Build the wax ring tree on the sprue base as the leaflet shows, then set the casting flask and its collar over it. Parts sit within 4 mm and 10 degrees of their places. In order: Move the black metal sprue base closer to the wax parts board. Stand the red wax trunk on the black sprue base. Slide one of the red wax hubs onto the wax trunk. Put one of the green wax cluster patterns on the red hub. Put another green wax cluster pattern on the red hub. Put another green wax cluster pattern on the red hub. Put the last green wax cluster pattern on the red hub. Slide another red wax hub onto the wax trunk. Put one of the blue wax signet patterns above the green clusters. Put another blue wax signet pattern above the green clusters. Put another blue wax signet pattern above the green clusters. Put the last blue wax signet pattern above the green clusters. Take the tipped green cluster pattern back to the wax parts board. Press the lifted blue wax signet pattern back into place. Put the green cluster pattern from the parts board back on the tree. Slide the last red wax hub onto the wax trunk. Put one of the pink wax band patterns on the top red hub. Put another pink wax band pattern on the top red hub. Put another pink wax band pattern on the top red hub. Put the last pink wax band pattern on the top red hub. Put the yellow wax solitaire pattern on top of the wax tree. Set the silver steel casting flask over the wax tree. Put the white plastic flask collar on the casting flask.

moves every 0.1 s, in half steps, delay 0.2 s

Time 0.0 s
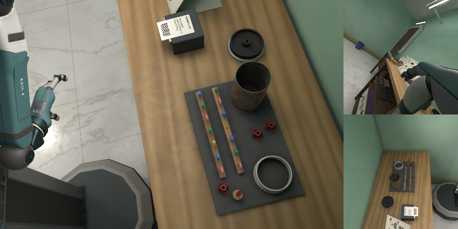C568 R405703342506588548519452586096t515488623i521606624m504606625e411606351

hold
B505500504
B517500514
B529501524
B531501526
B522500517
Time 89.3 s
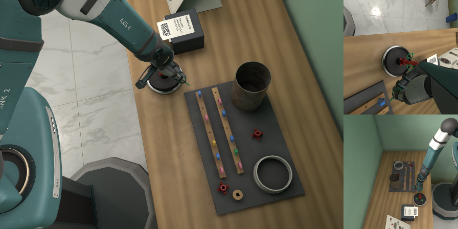C568 R495710358560576477458555572000t515543624i524553626m506553625e453572325

R476502502486468503500
R476502502486466503500
R476502502486466503500
R476502502486466503500
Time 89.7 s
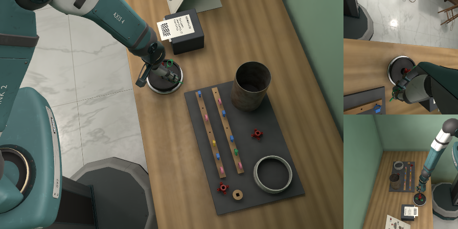C568 R489710359565575485439562550000t515543625i524553626m506553625e451572327

R476502502486466503500
R478502504488466505500
R478504504488464505500
R478504502488464505500
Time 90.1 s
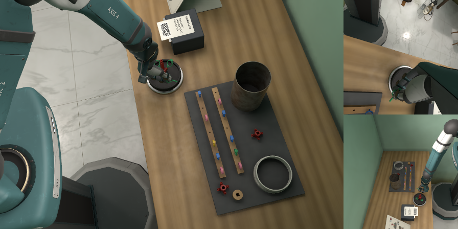C568 R484710360565575494429564529000t515543625i524553626m506553625e449572329

R480504503490466505500
R482504505490466505500
R482504505490466505500
R482504505490464505500
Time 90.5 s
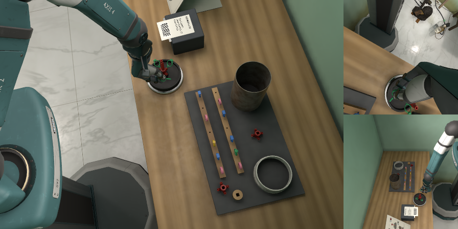C568 R479712361563578505422563500000t515543625i524553626m506553625e447573331

R484506505489464507500
R485506507491466507500
R485508507491466507500
R485510507491464507500
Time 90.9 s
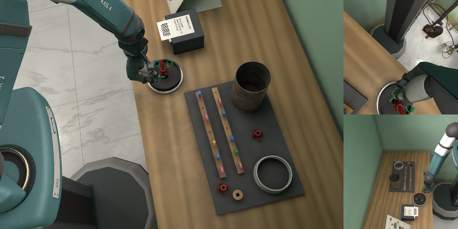C568 R475713363556581515423558475000t515543625i524553626m506553625e446574333

R487510507493466508500
R493510510495470508500
R497510510496476506500
R499512508496484504500
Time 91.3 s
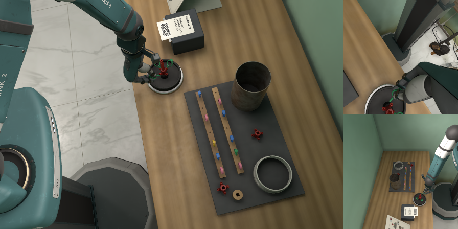C568 R472715365548585523428553455000t515543625i524553626m506553625e445577335

R503512508498490502500
hold
Rm500498499
R500500500500500500500
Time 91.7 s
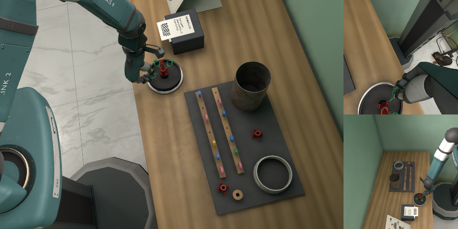C568 R472718367542587526432550446000t515543625i524553626m506553625e446580337

R500500500
hold
R504502500500496502500
R508506501500492502500
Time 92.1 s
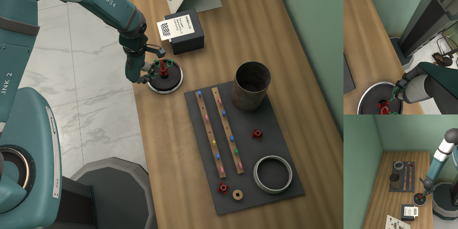C568 R472718367542587526432549446000t515543625i524553626m507554625e446580337

R506506500500494502500
R502506500
R498506502500498500500
hold
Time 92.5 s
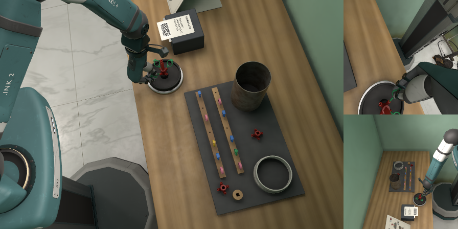C568 R473719367540587528434549443000t515543625i524553626m507554625e447581337

R502502502
R504502500
R502502500
R502502502
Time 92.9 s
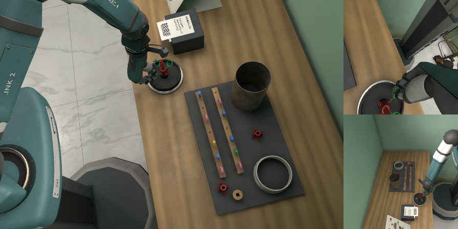C568 R473720367540587528434549442000t515543625i524553626m507554625e447582337

hold
hold
hold
R502502500t500506498i499495498m499497499
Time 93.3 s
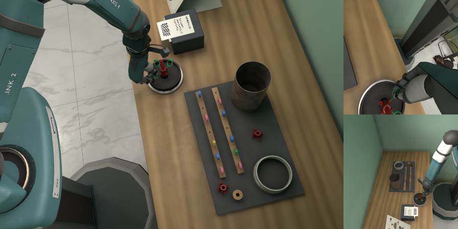C568 R474720368540587528434549442000t515543625i524553626m507554625e448582337

R502504502
R502504502i499494498
R502504502m500496498
R504504502
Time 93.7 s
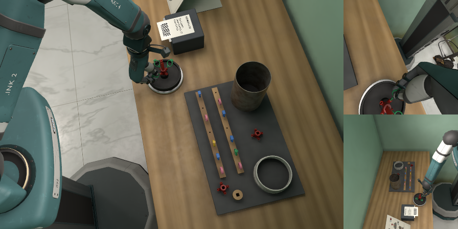C568 R474721368540587528434549442000t515544625i524553626m506554626e448583338

hold
hold
hold
hold
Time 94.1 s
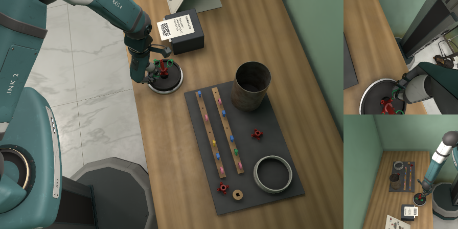C568 R474721368540587528434549442000t515543625i524553626m506554625e448584338

Rt501498500i500503501m499501500
Rt502498500m499502500
Rt503498500m499503500
Rt503498500m499501500
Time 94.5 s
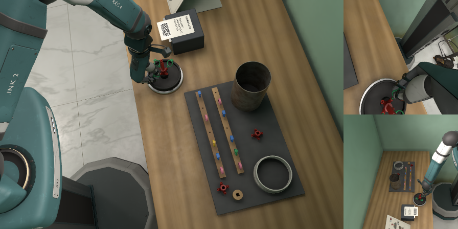C568 R474721368540587528434549442000t516543625i524554626m506554625e448584338

Rt502497500m499499500
Rt499495501
Rt497496501
Rt497497500
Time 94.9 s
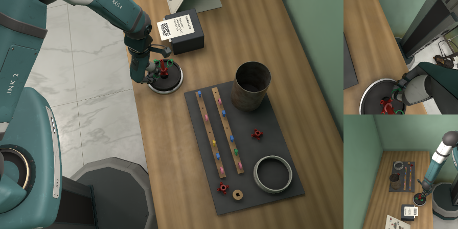C568 R474721368540587528434549442000t519540625i524556627m505555625e448584338

hold
Rt499499499
Rt499498500
Rt499497500
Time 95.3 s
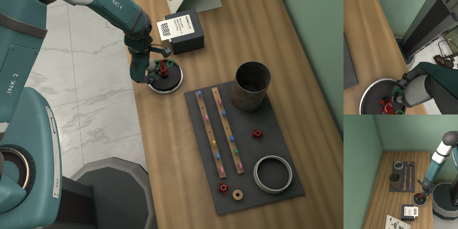C568 R474721368540587528434549442003t516537625i524556627m504554625e448584338

Rt499496500
hold
Rt499496500
Rt499495500i499503500
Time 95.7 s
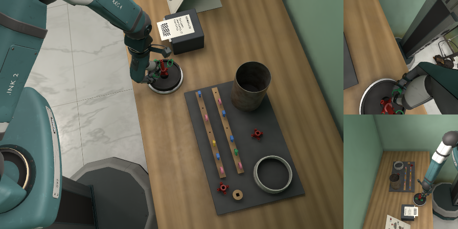C568 R474721368540587528434549442007t515534625i524556627m504554625e448584338

Rt499495500
hold
Ri499499500
Ri498498499
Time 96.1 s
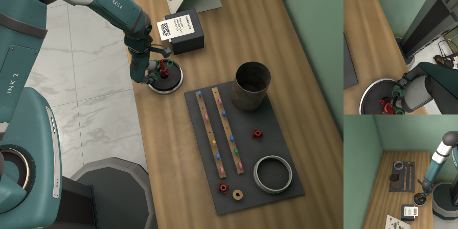C568 R474721368540587528434549442013t514528625i523558627m504554625e448584338

hold
hold
Ri500499500
Ri500499500
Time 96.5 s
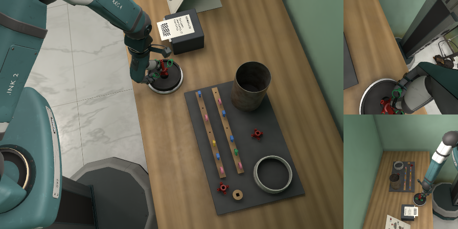C568 R474721368540587528434549442013t514527625i521556626m504554625e448584338

hold
hold
hold
hold
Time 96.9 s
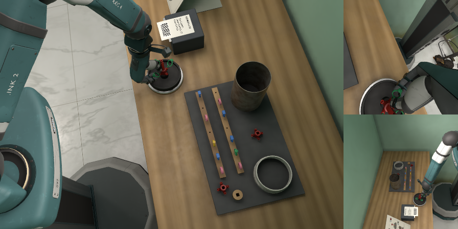C568 R474721368540587528434549442012t514527625i521556626m504554625e448584338

hold
hold
hold
hold
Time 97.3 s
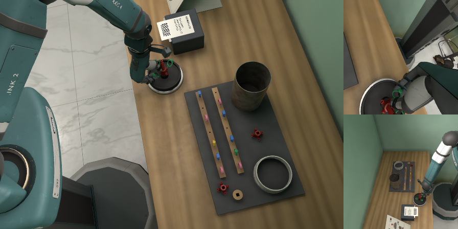C568 R474721368540587528434549442013t514527625i521556626m504554625e448584338

hold
R498496498t501505500i501503500m501503500
R494494496t501501500i503510500m502511500
R491490491
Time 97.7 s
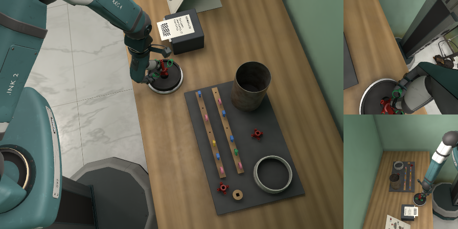C568 R474721368540587528434549442013t514527625i521556626m504555625e448583338

R489484489500498500500
R485478487
R485478485
R491482485500506498500
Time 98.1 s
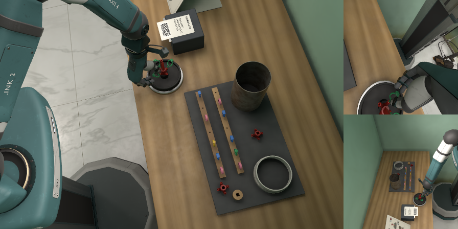C568 R472718366540587528435549442021t514529625i524565626m506565625e446579336

R497488486502514496500
R507494486504524494500
R513498485505532492500
R515500485505536492500
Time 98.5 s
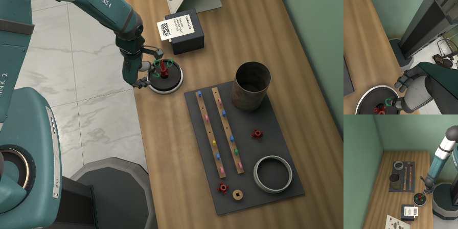C568 R471715363543586527432551447022t515529625i524565626m506565625e445576334

R517500485507536492500
R519500485507536492500
R519500485507538492500
R517502487506538494500
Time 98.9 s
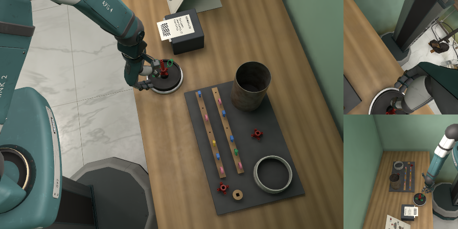C568 R475715360554582518424557469022t515529625i524565626m506565625e447575332

R519502487508536495500
R521502486508536495500
R521502486508538495500
R519502485508538495500
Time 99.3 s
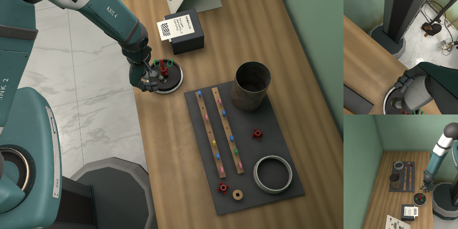C568 R480715356561579504421562498022t515529625i524565626m506565625e450575330

R519502485508536495500
R521500486508536495500
R521500486510536497500
R521500486510536497500
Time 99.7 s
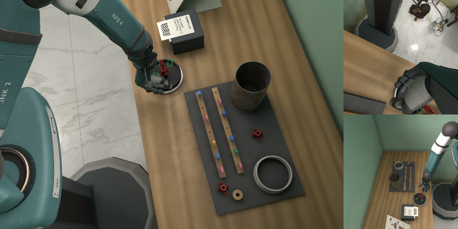C568 R484715353563577493425563521022t515529625i524565626m506565625e452575328

R523500486510538497500
R523500484510538497500
R521502482510536497500
R521500482512536497500
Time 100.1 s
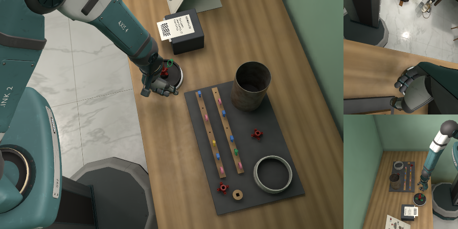C568 R489715349561576480438562548022t515529625i524565626m506565625e455575325

R523500482512536497500
R523500482512536497500
R523500482512536497500
R524498480512536497500
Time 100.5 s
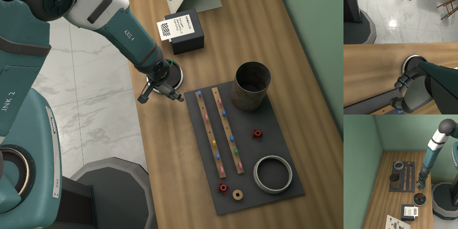C568 R493716345557577471453559566022t515529625i524565626m506565625e458574322

R524498478512536497500
R526498478514536497500
R526498478514536497500
R524498478514534497500
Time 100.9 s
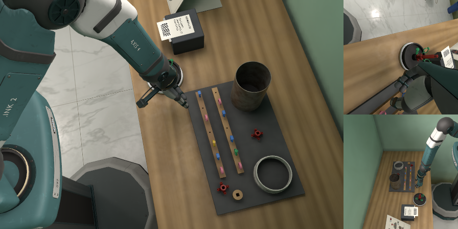C568 R499715340548580464478551583022t515529625i524565626m506565625e461574319

R526498476514534497500
R526498476514534497500
R526498474514536497500
R526498474514536499500
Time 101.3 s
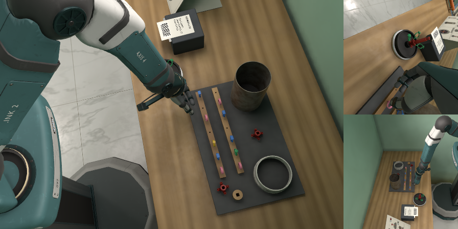C568 R503715336541583461499543590022t515529625i524565626m506565625e464574315

R526498474516534497500
R526498472516534497500
R526498472516534497500
R528498472516534497500
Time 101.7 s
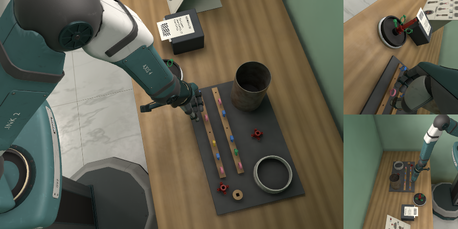C568 R508715331532587461524532592022t515529625i524565626m506565625e467574310

R528500472516534497500
R528500472516534497500
R528500470518534497500
R528500470518534497500
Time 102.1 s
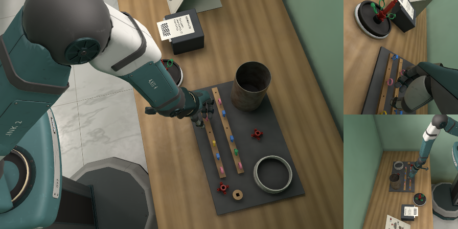C568 R515715325522591466550519584022t515529625i524565626m506565625e471575306

R528500470518534499500
R528500470518534499500
R528500470518534497500
R528502470518532497500
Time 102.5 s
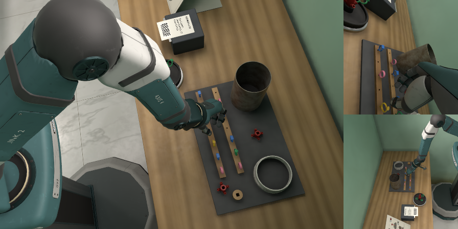C568 R520715320516595473568509572022t515529625i524565626m506565625e474576301

R528504468518532497500
R530504470520532497500
R530504470520534497500
R528506468520532497500
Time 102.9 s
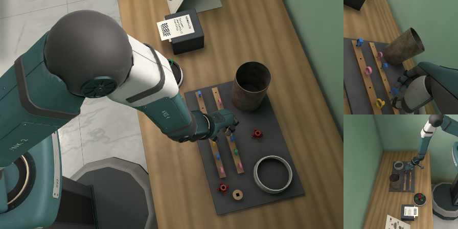C568 R527716313511598485586498551022t515529625i524565626m506565625e477579296

R528508468520530497500
R526510472518528497500
R522512478514522499500
R515514483510516499500
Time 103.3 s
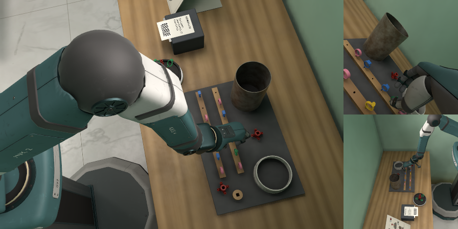C568 R532717308510599496595491532022t515529625i524565626m506565625e480582292

R509516489506510498500
R504510494
hold
R500500498500500500500
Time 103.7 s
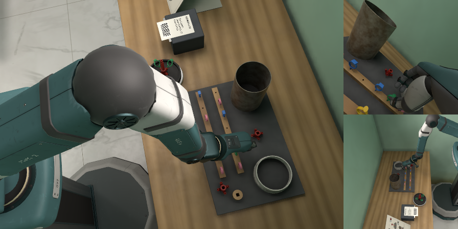C568 R535720306511599502597489521022t515529625i524565626m506565625e483585290

hold
R500502500
R500512500
R500524500
R498528500
